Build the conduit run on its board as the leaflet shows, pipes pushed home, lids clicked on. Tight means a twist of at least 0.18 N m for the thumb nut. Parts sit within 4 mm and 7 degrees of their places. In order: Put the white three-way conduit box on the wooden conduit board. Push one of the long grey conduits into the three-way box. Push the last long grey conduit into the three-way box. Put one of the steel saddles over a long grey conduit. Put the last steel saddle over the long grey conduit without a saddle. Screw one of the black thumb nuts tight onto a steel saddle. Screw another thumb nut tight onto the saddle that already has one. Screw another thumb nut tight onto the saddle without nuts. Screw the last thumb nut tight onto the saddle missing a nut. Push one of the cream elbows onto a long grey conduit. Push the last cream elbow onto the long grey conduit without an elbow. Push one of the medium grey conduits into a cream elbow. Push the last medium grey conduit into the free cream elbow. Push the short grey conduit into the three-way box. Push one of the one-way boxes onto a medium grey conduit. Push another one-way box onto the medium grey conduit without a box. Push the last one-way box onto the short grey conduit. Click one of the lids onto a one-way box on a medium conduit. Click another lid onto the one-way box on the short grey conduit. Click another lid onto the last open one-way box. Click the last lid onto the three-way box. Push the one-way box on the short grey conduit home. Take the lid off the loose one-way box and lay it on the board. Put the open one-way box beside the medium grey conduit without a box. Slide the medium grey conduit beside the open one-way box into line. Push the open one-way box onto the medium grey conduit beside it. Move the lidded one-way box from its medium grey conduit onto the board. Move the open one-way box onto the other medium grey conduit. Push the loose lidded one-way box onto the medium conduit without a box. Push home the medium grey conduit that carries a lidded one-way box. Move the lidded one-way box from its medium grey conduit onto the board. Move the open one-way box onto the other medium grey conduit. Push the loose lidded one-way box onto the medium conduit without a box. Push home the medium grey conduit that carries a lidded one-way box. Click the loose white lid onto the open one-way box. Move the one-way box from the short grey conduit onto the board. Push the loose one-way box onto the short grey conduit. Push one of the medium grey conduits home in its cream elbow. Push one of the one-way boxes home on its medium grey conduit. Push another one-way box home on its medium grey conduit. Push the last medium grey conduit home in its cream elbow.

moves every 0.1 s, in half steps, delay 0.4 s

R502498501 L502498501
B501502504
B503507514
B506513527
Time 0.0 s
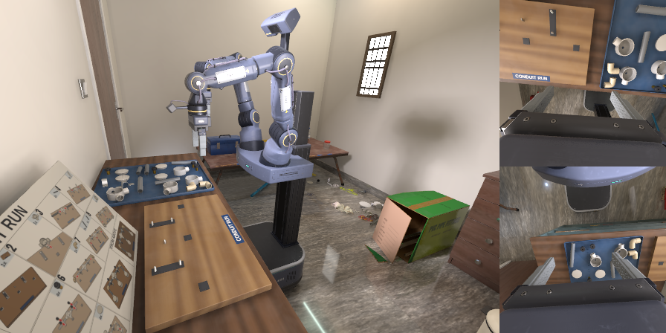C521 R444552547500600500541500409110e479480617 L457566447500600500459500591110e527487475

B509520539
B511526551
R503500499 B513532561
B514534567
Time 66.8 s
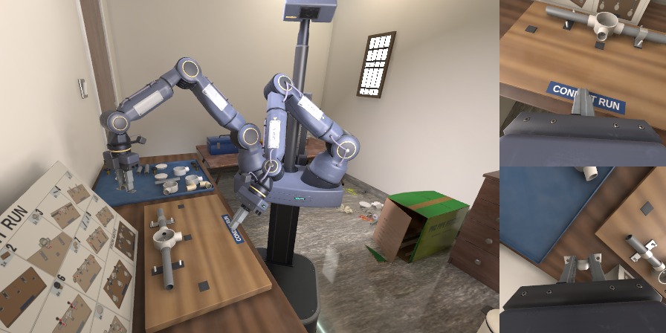C521 R402596420499600500596501473025e442499476 L491615400444573461442499582000e529510471

R580496420500472500500
R577498421500474500500
R576500418500474500500
R573500419498474499500
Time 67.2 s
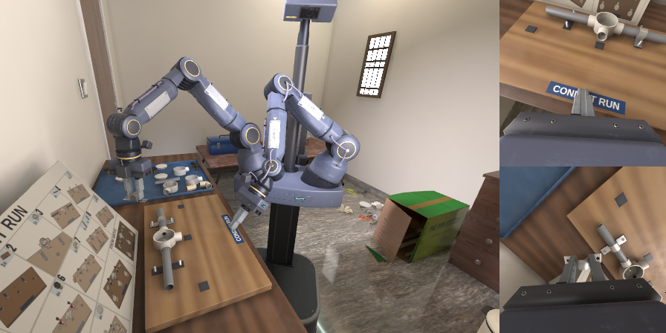C521 R419595402500600500600500494025e443501468 L491615400444573461442499582000e529510471

R574500417497472501500
R572500418499472502500
R573502417500472500500
R567508423500474500500
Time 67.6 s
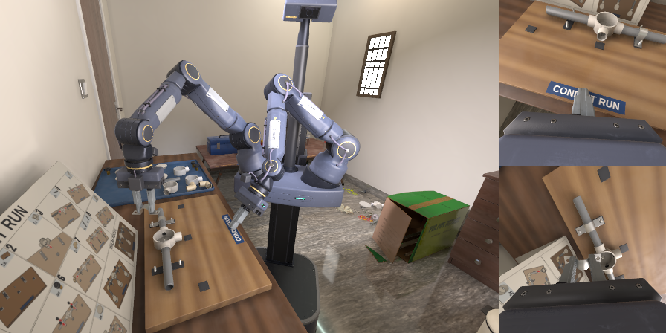C521 R435595384500600500599500514025e445506455 L491615400444573461442499582000e529510471

R557516433500478500500
R537536457497486501500e509542455
R519554478497494501500
R506548494
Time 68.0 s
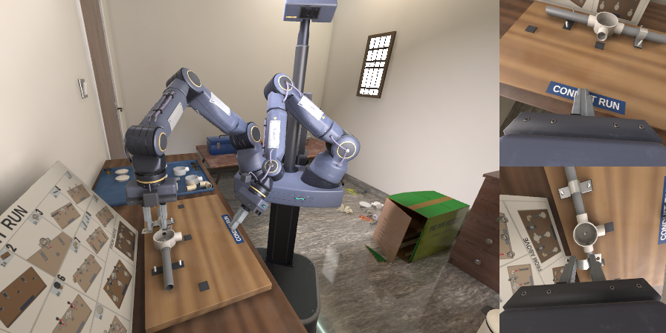C521 R449597366500600500594500534025e450513440 L491615400444573461442499582000e529510471

R503530499
R502516501500500500500
R502508501
hold
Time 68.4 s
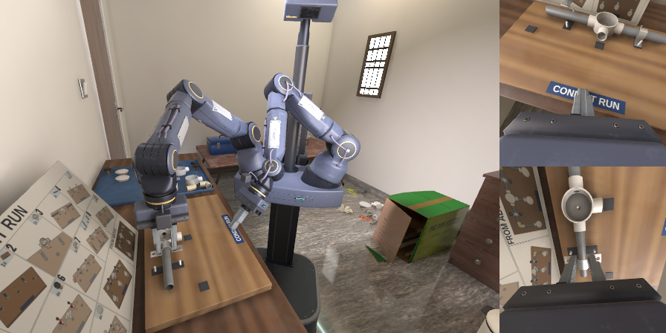C521 R454605359499600500592501540025e451520433 L491615400444573461442499582000e529510471

R501500503
hold
hold
hold
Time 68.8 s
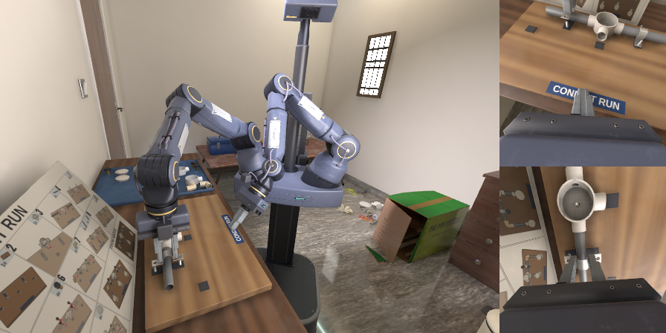C521 R454608359500600500592501540025e451522433 L491615400444573461442499582000e529510471

R502506501500498500500
R499514502
R499518502
R502516501
R502516501
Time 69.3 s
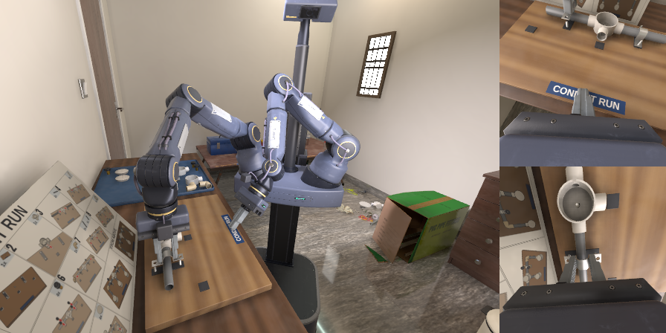C521 R454609359500600499591501541025e451522433 L491615400444573461442499582000e529510471

R502514501
R502508501
R502504501
hold
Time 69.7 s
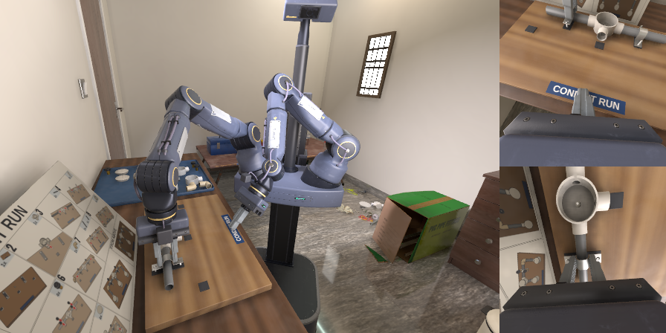C521 R453613359500600499591500541025e451524432 L491615400444573461442499582000e529510471

hold
R502500501500500500510
R502500501500500500505
hold
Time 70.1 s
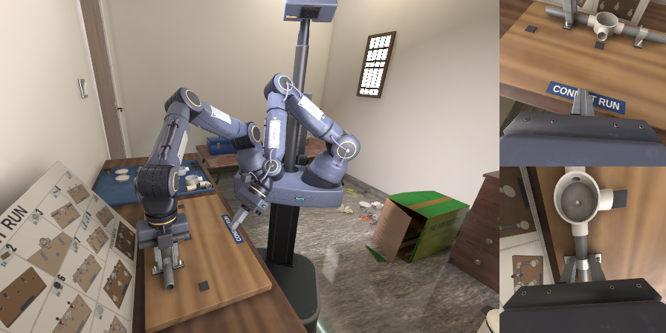C521 R453614359500600499591500541025e450524431 L491615400444573461442499582000e529510471

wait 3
R504482502
R504454502
R501436514500500500510
R495436534
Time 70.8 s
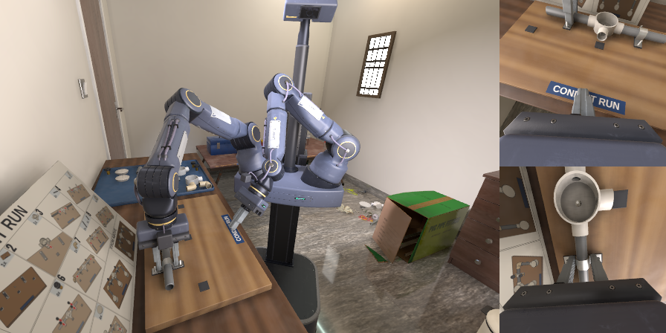C521 R453615359500600500591500541030e450525431 L491615400444573461442499582000e529510471

R490454561500502500500
R486476588500504500500
R485492603500504500500
R482496609500504500500e481450585
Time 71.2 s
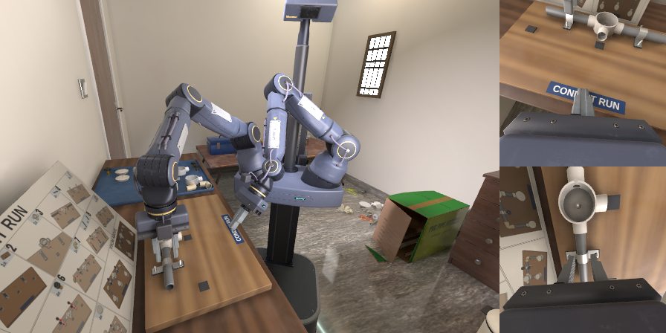C521 R453605362500600499591500541032e450517436 L491615400444573461442499582000e529510471

R484496610500504500500e486454584
R483496607500504500500
R484496610501506498500
R485498608503506499500
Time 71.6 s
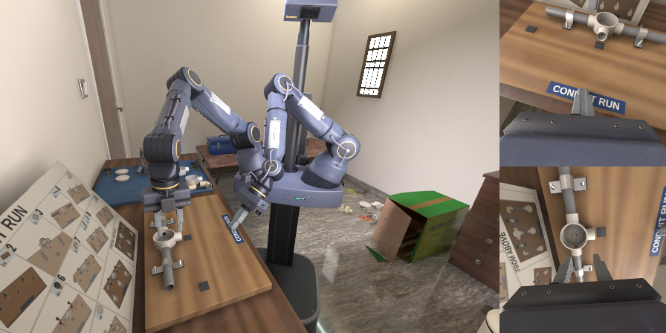C521 R450600381500600499592501539040e447505454 L491615400444573461442499582000e529510471

R484496610502504501500
R483496607500504500500
R482496609500504500500
R482496609503504499500
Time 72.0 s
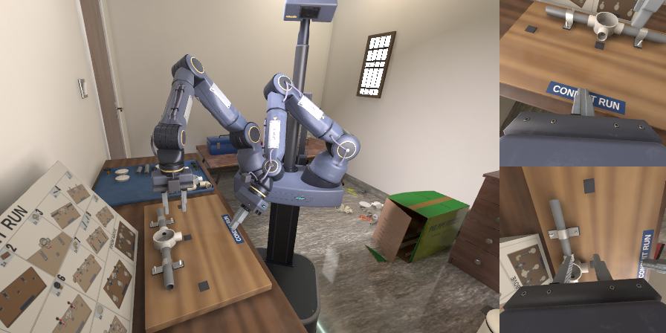C521 R447600405500600499594501535040e449495471 L491615400444573461442499582000e529510471

R483496607503504499500
R483498607502506501500
R484498610
R483496607500504500500
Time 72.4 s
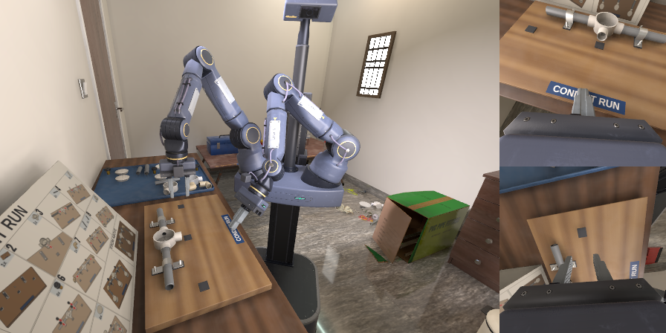C521 R443599428500600498595501532040e457487487 L491615400444573461442499582000e529511471

R484496605501504498500
R483496607503504499500
R484498605502504501500
R483498607502504501500
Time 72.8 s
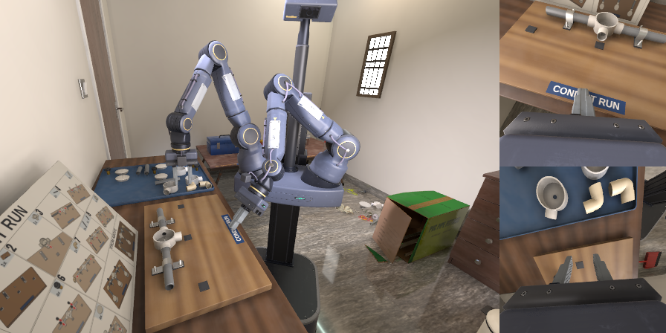C521 R439599455500600499596501528040e470481497 L491615400444573461442499582000e529511471

R481496606500504500500
R482496609500504500500
R483496607502504501500
R483498607502504501500
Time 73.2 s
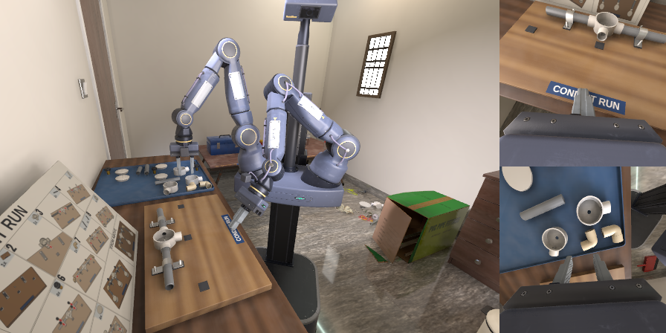C521 R436599475500600499597500525040e480478499 L491615400444573461442499582000e529511471

R482498609503504499500
R482498609503504499500
R482496609502504501500
R483496607502504501500
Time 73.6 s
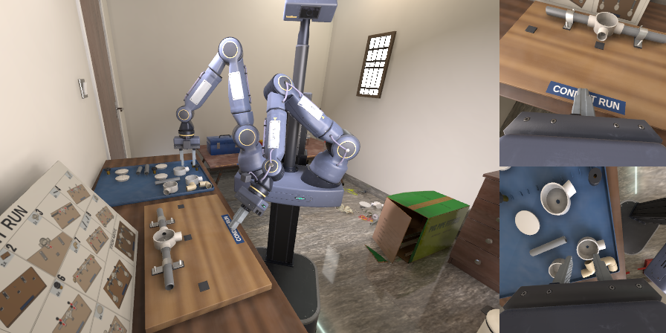C521 R432598499500600499598501522040e481478498 L491615400444573461442499582000e529511471

R485500603
R485506590500502500500
R491522568500502500500e438530510
R496546537502502501500
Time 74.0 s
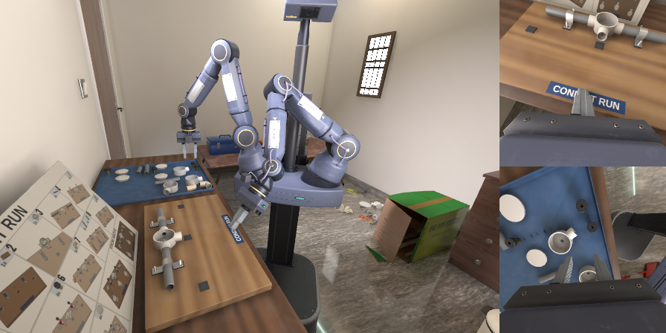C521 R429597523500600499598500518040e472480497 L491615400444573461442499582000e529511471

R500552516
R501538503
R503520499
R502510496
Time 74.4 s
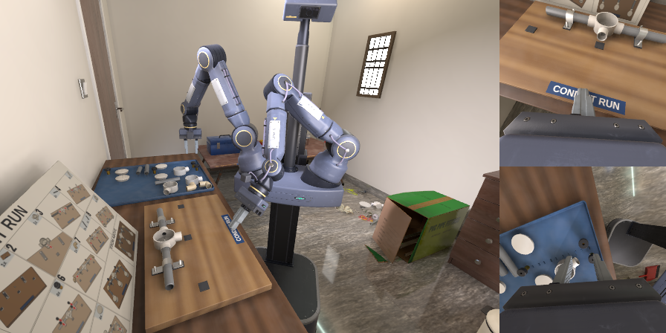C521 R426601540500600499599500516040e458487499 L491615400444573461442499582000e529511471

R501504498
R501502498
hold
hold
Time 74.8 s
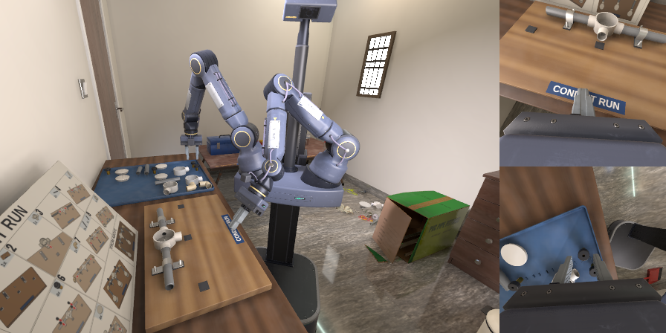C521 R426609541500600500599500516040e454490500 L491615400444573461442499582000e529511471

R504514497
R505526498
R504522500
R502512501
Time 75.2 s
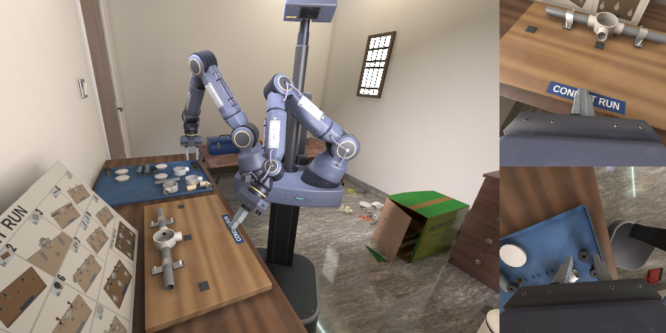C521 R426609541500600500599500516040e454490500 L491615400444573461442499582000e529511471

R502508501
hold
R501500498500498500500
R501498498500498500461
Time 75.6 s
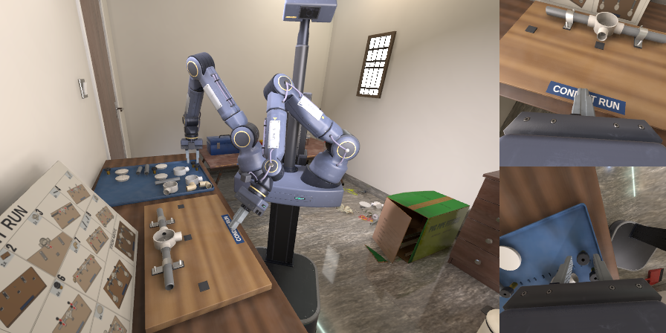C521 R426614541500600500599500516040e450492501 L491615400444573461442499582000e529511471

hold
hold
R503500499
hold
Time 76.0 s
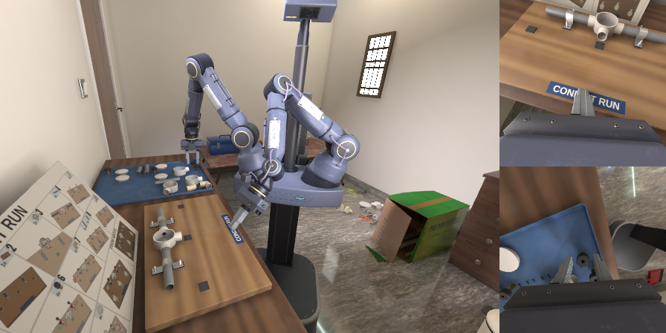C521 R426614541500600500599500517040e450492501 L491615400444573461442499582000e529511471

hold
hold
hold
R503470499
R501438498
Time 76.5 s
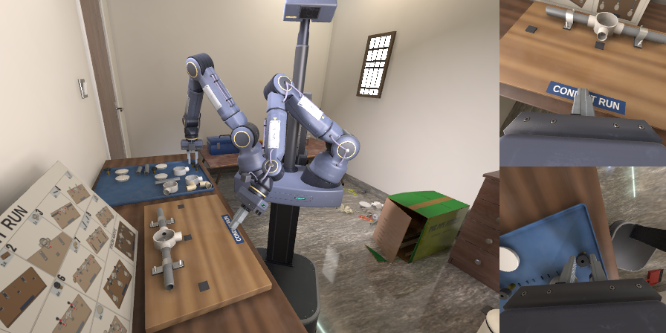C521 R426614541500600500599500517026e450492501 L491615400444573461442499582000e529511471

R501418494500498500500
R504414484500494500500
R507438463501484498500
R510468439501476498500
R511488422500468500500
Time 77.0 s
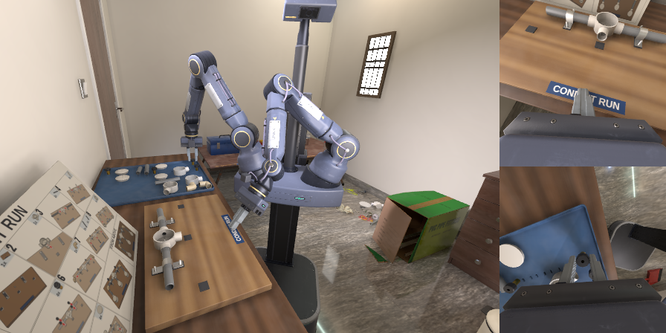C521 R426604541500600500598500517026e458487499 L491615400444573461442499582000e529511471

R513494414499464502500
R514498412498464499500
R513498409498464499500
R513498409500462500500
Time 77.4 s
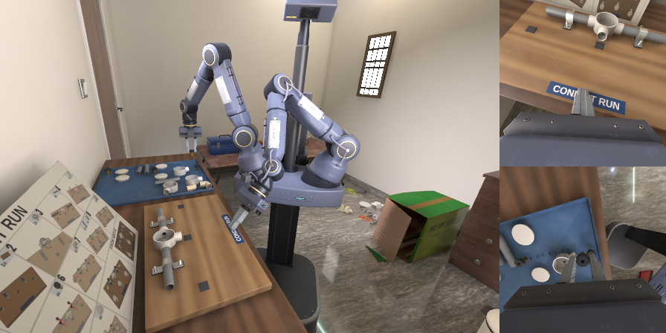C521 R427595531500600501595500530026e473480497 L491615400444573461442499582000e529511471

R513496409500464500500
R513496409498464499500
R512496411498464499500
R514498412500462500500
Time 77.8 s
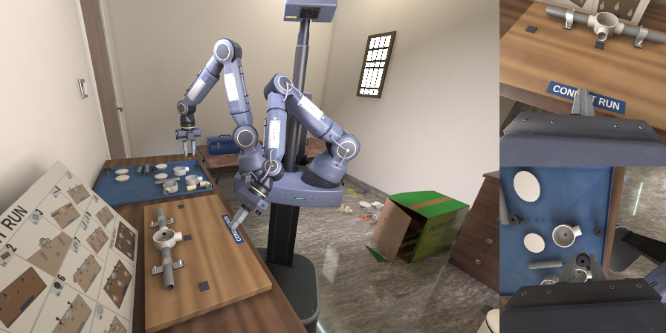C521 R429594512500600500583500555026e482478498 L491615400444573461442499582000e529511471

R514498412499464502500
R514498412497464501500
R513496409498462499500
R512496411500464500500
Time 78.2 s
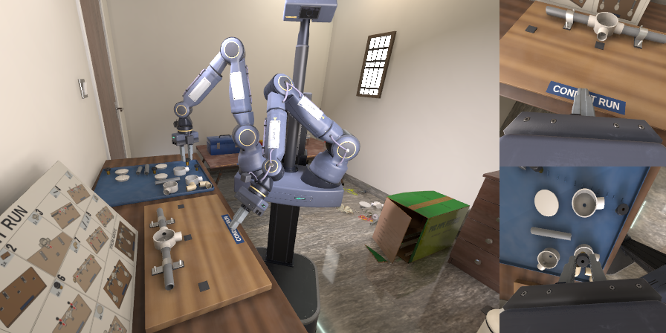C521 R431594493500600500565499576026e484478500 L491615400444573461442499582000e529511471

R512498411500464500500
R512498411498464499500
R514498412498464499500
R515496410500462500500
